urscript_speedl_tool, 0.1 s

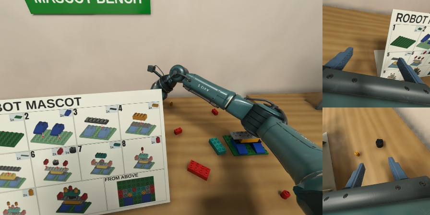R -87 320 507, -75 66 9, 13 1 99, 59. L -442 206 132, 10 57 81, 99 1 -13, 110. Base. Camera 414, 0 57 82, 100 0 0

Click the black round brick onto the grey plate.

speedl(in_tool([0.095, 0.043, 0.199, -0.05, 0.26, 0.09]), a=5) # right
rq_move(119) # right
speedl(in_tool([0.000, 0.000, 0.000, 0.00, 0.00, 0.00]), a=5) # left
rq_move(0) # left
set_base([0.000, 0.000, 0.00])
